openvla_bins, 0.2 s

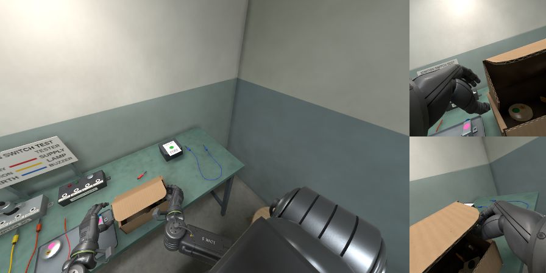R -170 238 612, -70 -5 71, 58 -62 53, 0, tips 13 34 105, 18 47 105, 4 44 105, -10 40 102, -23 41 92. L -372 295 529, 1 2 100, 49 87 -2, 48, tips 12 -9 104, 18 -70 105, 4 -69 105, -11 -70 102, -23 -71 92. Base. Camera 1504, 0 -77 -64

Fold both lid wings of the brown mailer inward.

128 128 128 128 128 128 2 128 128 128 128 128 128 128 128 128 128 128 128 128 128 128 127 120 131 134 142 151 150 128 128 128 128 128 128 128 128 128 128 128 128 128 128 128 128 128 128
